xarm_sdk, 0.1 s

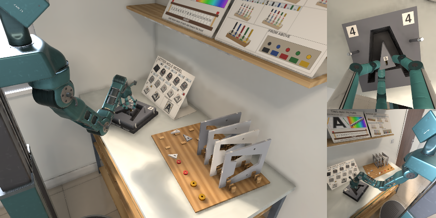R 471 368 937, 20 8 -98, -26 -96 -13, 25, tips 0 -11 151, 32 18 155, -12 7 155. Base. Camera 55 -792 1713, 42 72 -55, 87 -50 1
arm.set_servo_cartesian([470.9, 368.4, 937.0, -172.1, -9.8, -16.4])
arm.set_gripper_position(142)
arm.move_thumb(0.0, -11.4, 151.1)
arm.move_index(31.8, 18.4, 155.3)
arm.move_middle(-12.1, 7.0, 154.7)
base.move(0.0, 0.0, 0.0)

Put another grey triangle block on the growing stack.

arm.set_servo_cartesian([470.8, 368.5, 917.9, -172.3, -9.7, -16.4])
arm.set_gripper_position(56)
arm.move_thumb(0.0, -1.8, 146.4)
arm.move_index(20.9, 12.1, 152.9)
arm.move_middle(-7.4, 5.0, 152.8)
base.move(0.1, 0.0, 0.0)
